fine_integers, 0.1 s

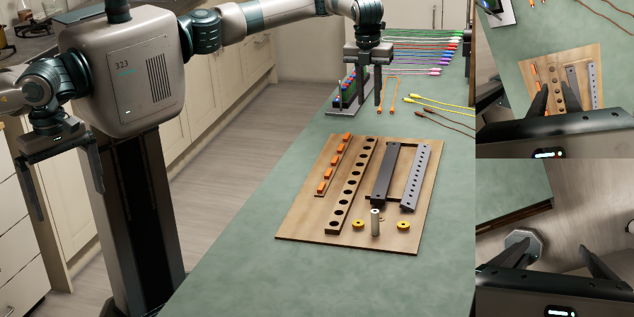R 457 -392 268, 0 0 -100, 0 -100 0, 128. L 444 526 165, 0 0 -100, 89 45 0, 35. Base. Camera 1668 -799 960, -73 50 -47, 61 78 -11
45655,-39226,26773,31414,-5,-35,12800,44382,52619,16456,-16446,-26723,2,3466,0,0,0

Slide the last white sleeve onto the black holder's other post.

45661,-39236,26765,31424,-6,-34,12800,49716,46944,16244,-16510,-26736,-10,3467,4,-3,-4
